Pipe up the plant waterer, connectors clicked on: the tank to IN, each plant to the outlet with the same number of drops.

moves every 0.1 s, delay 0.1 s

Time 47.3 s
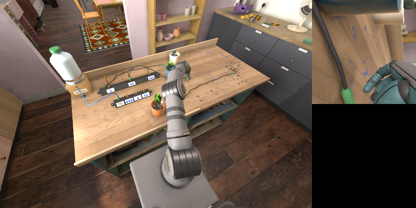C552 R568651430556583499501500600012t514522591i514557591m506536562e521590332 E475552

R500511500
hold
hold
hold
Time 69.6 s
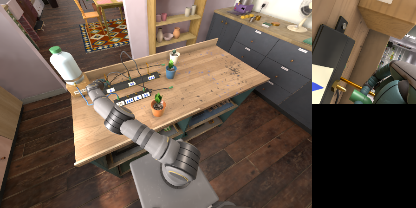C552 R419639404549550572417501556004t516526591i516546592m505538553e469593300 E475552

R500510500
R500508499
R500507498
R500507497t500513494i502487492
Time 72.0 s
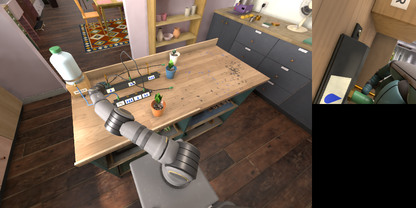C552 R419645403549550572417501556013t514520591i514554592m505537554e468596300 E475552

Rt500503500m500500505
R499499498
R498497495
R495493491500500501500
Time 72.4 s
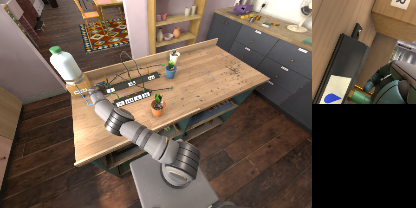C552 R419645403549550572417501556013t514521590i514557591m505536561e468596300 E475552

R493488488499500502500m500500501
R492478486498501504500
R492468485496502506500
R495455487494503510500
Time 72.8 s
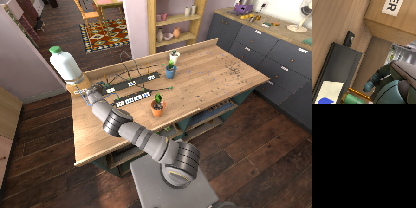C552 R416642400548551572417500556012t514522590i514557591m505536562e468594298 E475552

R499445491492503513500
R503436496491504516500
R506431499490504517500
R510428500490505518500
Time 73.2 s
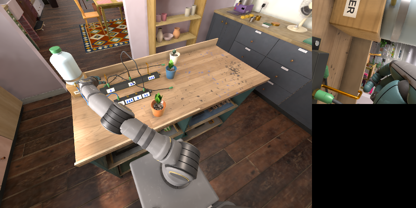C552 R415627396543562566419493559012t514522590i514557591m505536563e472582297 E475552

R513428500490505519500
R517428500490506519500
R521430499490507519500
R526435498491507518500
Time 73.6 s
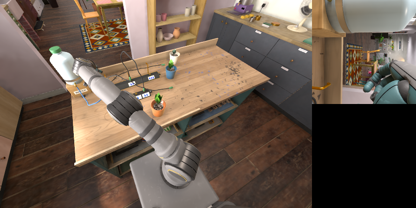C552 R418605396532576556425484564012t514522590i514557591m505536563e480571299 E475552

R532441497491508516500
R540452496491508514500
R548464496491508512500
R556477495491508509500
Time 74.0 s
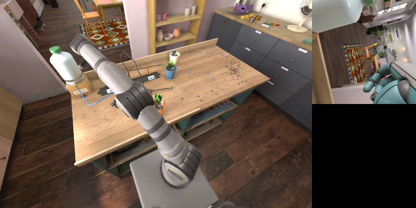C552 R426586395521586546434478572012t514522590i514557591m505536563e488563299 E475552

R563488494491508506500
R568497494491508504500
R570504494492507502500
R571509494493507500500
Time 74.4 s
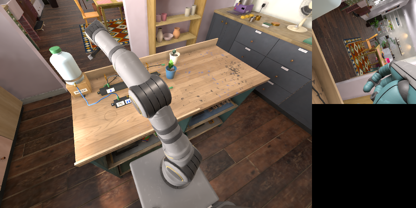C552 R444581392517592536443480579012t514522590i514557591m505536563e500553294 E475552

R570512494494507498500
R569515494495507497500
R569518495497507496500
R567522497497507495500
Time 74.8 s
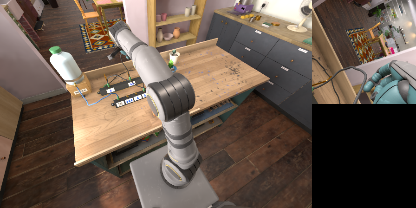C552 R467584390520594528449485585012t514522590i514557591m505536563e511547287 E475552

R565526499498507494500
R560531502497506493500
R557536505497505493500
R552542508497505493500
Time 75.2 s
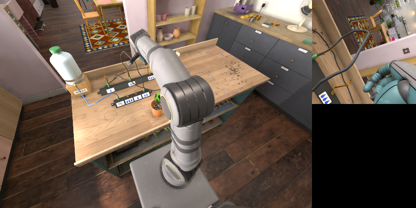C552 R488592389527593524454490588012t514522590i514557591m505536563e517545283 E475552

R549547511497504493500
R546550513497504493500
R543551514497503493500
R540552515498503494500
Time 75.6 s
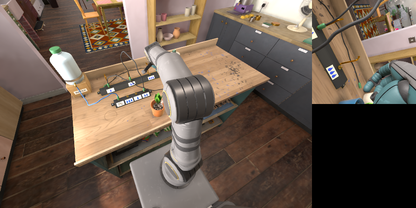C552 R504606392535591520458496591012t514522590i514557591m505536563e517545285 E475552

R537551515499503494500
R535551516499502495500
R532550516500502496500
R530549516500501497500
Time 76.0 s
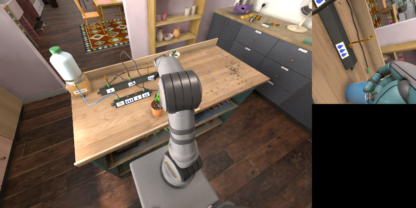C552 R516622396542589517461501592012t514522590i514557591m505536563e515548293 E475552

R528547516500501497500
R524541514500501497500
R520534512
R515525508
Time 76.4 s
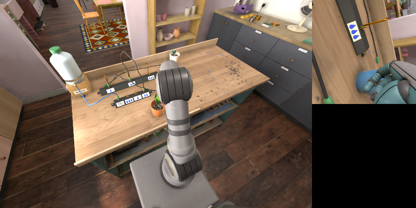C552 R526637401545588516462503593012t514522590i514557591m505536563e513554303 E475552

R510517506
R506509503
hold
hold
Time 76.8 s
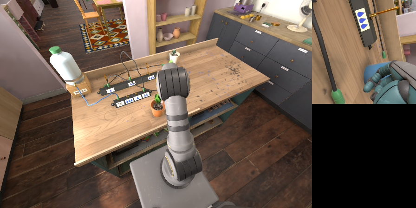C552 R530644403546587516463503593012t514522590i514557591m505536563e514557308 E475552

hold
R501504501501499499500
R501509501502498499500
R502517501502496499500
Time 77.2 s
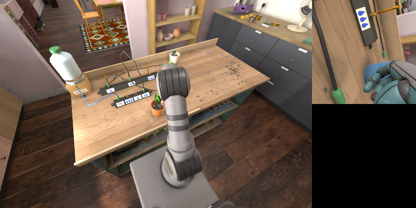C552 R530645404546587516462503593012t514522590i514557591m505536563e514557308 E475552

R503523501503495500500
R503524501502495500500
R502523501
R501516501501498500500
